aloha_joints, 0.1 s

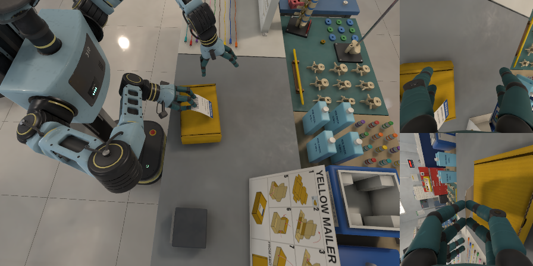R joints 107 27 -110 137 -147 88 111, 456 -31 166, 86 10 -50, -50 -6 -87, 0, tips 19 -8 130, 19 6 130, -19 6 131, -19 -7 131. L joints 123 31 -118 95 -80 71 67, 552 133 179, 31 4 -95, 94 13 31, 112, tips 19 66 131, 19 -66 131, -19 -66 131, -19 66 131. Torso joints 582. Base. Camera 514 -439 825, -3 39 -92, 100 6 -1
[2.145, 0.536, -2.058, 1.657, -1.393, 1.245, 1.172, 1.00, 0.019, 0.066, 0.131, 0.019, -0.066, 0.131, -0.019, -0.066, 0.131, -0.019, 0.066, 0.131, 1.873, 0.476, -1.924, 2.385, -2.561, 1.539, 1.945, 0.00, 0.019, -0.008, 0.130, 0.019, 0.006, 0.130, -0.019, 0.006, 0.131, -0.019, -0.007, 0.131, 0.582, 0.000, 0.000, 0.000]

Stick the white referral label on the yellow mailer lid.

[2.143, 0.529, -2.056, 1.651, -1.391, 1.245, 1.173, 1.00, 0.019, 0.066, 0.131, 0.019, -0.066, 0.131, -0.019, -0.066, 0.131, -0.019, 0.066, 0.131, 1.849, 0.468, -1.953, 2.381, -2.602, 1.540, 1.964, 0.00, 0.019, -0.004, 0.129, 0.019, 0.001, 0.128, -0.019, 0.000, 0.128, -0.019, 0.001, 0.128, 0.582, 0.000, 0.000, 0.000]
